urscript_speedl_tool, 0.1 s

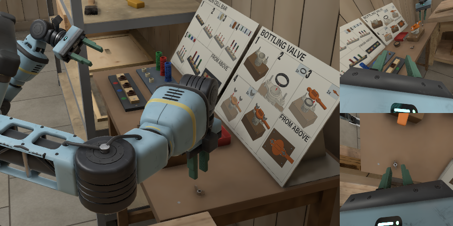R 57 624 864, 2 100 6, 69 -6 72, 26. L -251 527 1353, 84 24 -48, -53 52 -67, 50. Base. Camera 691, -1 48 88, 100 2 0

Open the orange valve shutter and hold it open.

speedl(in_tool([0.045, 0.007, -0.040, -0.36, 0.29, 1.73]), a=5) # right
rq_move(195) # right
speedl(in_tool([0.075, -0.024, 0.167, -0.21, -0.37, 2.07]), a=5) # left
rq_move(140) # left
set_base([0.000, 0.000, 0.00])
